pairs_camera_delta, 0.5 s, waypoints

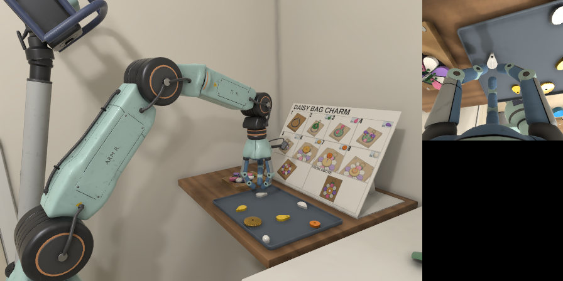R 152 137 915, 7 98 21, -30 22 -93, 20, tips 0 -18 147, 16 9 147, -16 9 147. Base. Camera 390, -7 -97 -22

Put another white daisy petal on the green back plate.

position x=+2 y=+23 z=+4 rotation rx=+0.4 ry=-0.5 rz=-0.3 grip=+1 thumb thumb_x=+0 thumb_y=+0 thumb_z=+0 index index_x=+0 index_y=+0 index_z=+0 middle middle_x=+1 middle_y=+0 middle_z=+0 | base forward=+0 left=+0 turn_left=+0.0
